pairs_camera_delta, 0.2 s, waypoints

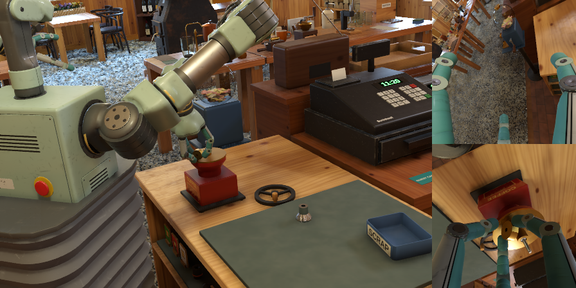R -56 30 1454, 21 79 57, 41 -60 69, 26, tips 0 -18 145, 21 10 146, -20 9 146. L -483 -245 1543, 60 17 78, 73 29 -62, 142, tips 0 82 147, 71 -41 147, -71 -41 147. Base. Camera 1590, -10 -93 -36

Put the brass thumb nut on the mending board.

R: position x=-2 y=-11 z=-7 rotation rx=+0.0 ry=+0.0 rz=-0.1 grip=+1 thumb thumb_x=+0 thumb_y=-3 thumb_z=+1 index index_x=-3 index_y=+1 index_z=+0 middle middle_x=+2 middle_y=+3 middle_z=+1 | L: position x=+0 y=+0 z=+0 rotation rx=+0.0 ry=+0.0 rz=+0.1 | base forward=+0 left=+0 turn_left=+0.0
